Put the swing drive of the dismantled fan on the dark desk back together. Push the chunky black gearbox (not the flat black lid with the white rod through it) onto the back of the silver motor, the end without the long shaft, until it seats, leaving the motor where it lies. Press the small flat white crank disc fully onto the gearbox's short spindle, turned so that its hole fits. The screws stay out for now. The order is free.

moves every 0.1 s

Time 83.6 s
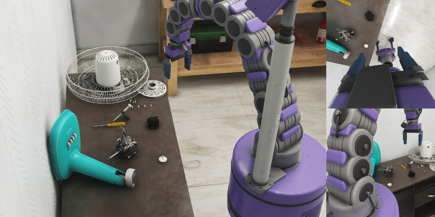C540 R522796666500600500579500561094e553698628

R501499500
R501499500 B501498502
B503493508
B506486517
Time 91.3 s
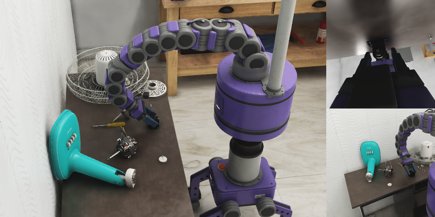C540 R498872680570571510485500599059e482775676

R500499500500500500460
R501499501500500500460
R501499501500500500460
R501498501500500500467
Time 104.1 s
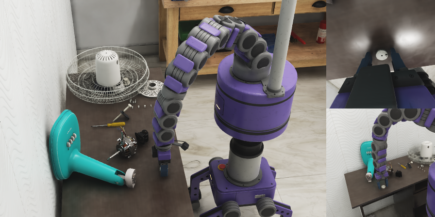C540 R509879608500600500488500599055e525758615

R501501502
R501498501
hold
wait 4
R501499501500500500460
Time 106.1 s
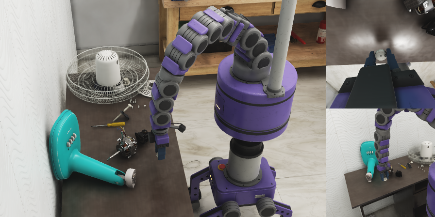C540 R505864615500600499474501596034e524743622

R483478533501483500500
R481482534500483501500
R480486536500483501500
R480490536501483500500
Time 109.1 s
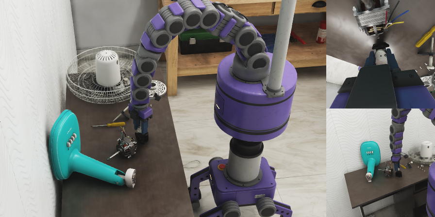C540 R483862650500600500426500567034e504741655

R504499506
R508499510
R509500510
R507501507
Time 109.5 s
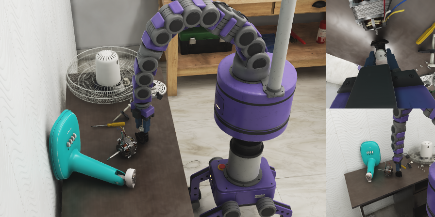C540 R486862653500600500426500567034e504741657

R503501504
R501502502
R500501501
hold
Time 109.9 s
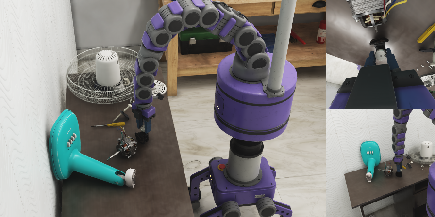C540 R487863654500600500426500567034e504742657

hold
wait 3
R500500501
R500501501
R501502501
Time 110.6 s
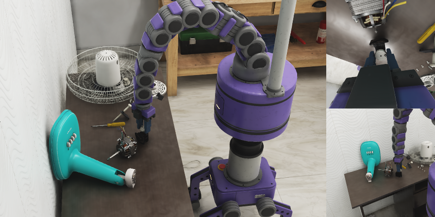C540 R486864654500600500426500567034e503742657

R501501501
R501501501
hold
hold
R501499501
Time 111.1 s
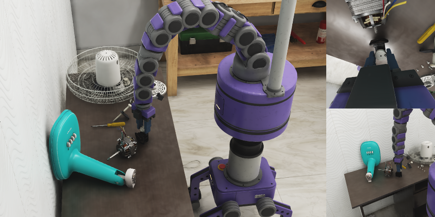C540 R486864654500600500426500567034e503742657

R501497501
R502496501
R502495501
R501497501
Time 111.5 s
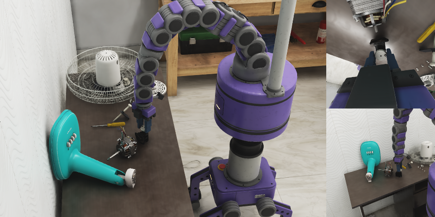C540 R487863654500600500426500567034e504742657

R500500501
R500501501
R501501501
R501501500
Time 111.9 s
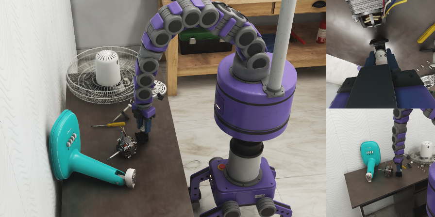C540 R487864654500600500426500567034e503742657

R501502500
hold
hold
R501499501
R501497501
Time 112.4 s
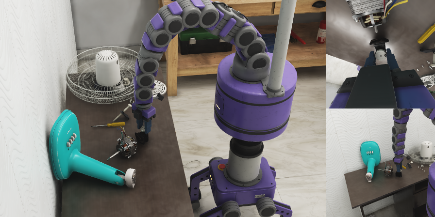C540 R487864654500600500426500567034e504742657

R500495501
R500495501
R501498501
R501500501
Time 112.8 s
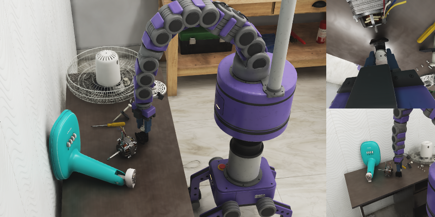C540 R487863654500600500426500567034e504742657

R500501501
R500501501
R501501501
R501501501
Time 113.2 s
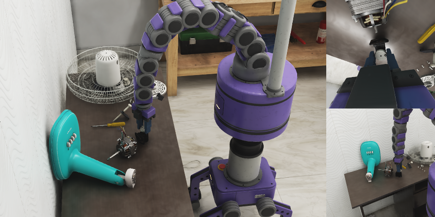C540 R487864654500600500426500567034e503743657

R501501501
hold
hold
hold
R500500501
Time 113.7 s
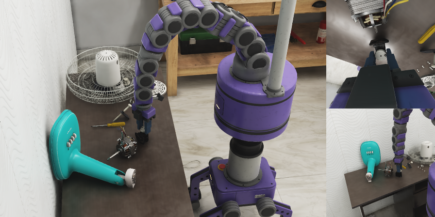C540 R487865654500600500426500567034e503743657

R500501501
R501502501
R501503501
R501505501
R501506501
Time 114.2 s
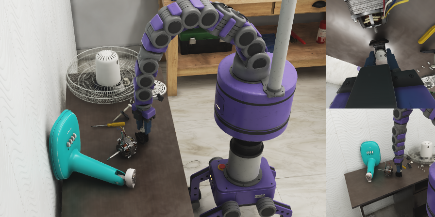C540 R486865654500600500426500567034e503744657

R501507501
R501508501
hold
hold
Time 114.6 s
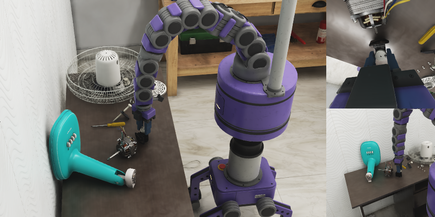C540 R486866654500600500426500567034e503744657

hold
R501502501
R501499501500500500522
R501498501
hold
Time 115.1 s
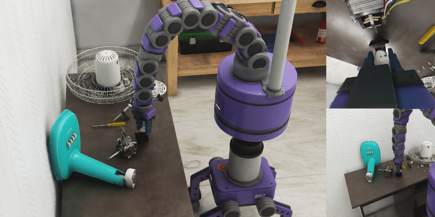C540 R486866654500600500426500567047e503744657

hold
hold
hold
R501501502494500505500
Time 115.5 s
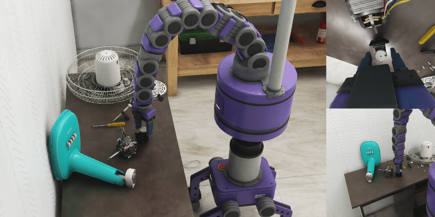C540 R486866654500600500426500567056e503744657

R502504503489500510500
R505505504487500511500
R504504503487500512500
R504504503487500512500
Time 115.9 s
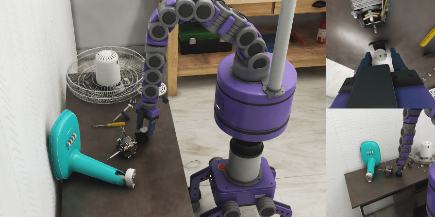C540 R487868655484597482426500567056e503747678

R503503502487500512500
R503503502487500512500
R502503503487500512500
R503503503487500512500e528543565
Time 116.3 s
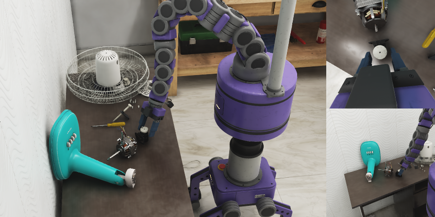C540 R488870656468588465426500567056e509760704

R504503503487500512500
R502502504487500513500e539549554
R503502505488500511500e537543542
R504501504492500507500e523525525
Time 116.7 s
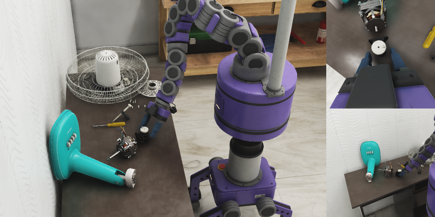C540 R489872657453573449426500568056e524779727

Re509510509
hold
hold
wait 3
R501499499
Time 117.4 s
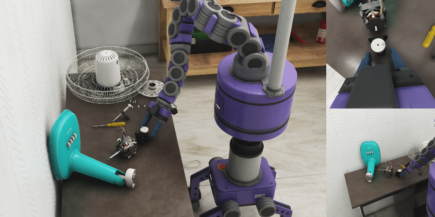C540 R490872658452570447426500568056e526782729

R501499498
hold
hold
hold
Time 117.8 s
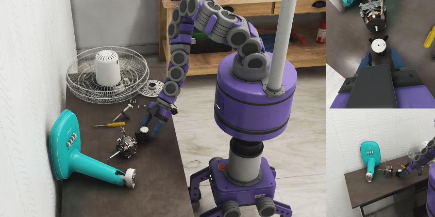C540 R490872657452570447426500568056e526782729

R499503497e494501493
R496508494e487501486
R494508493e486501484
R495505494
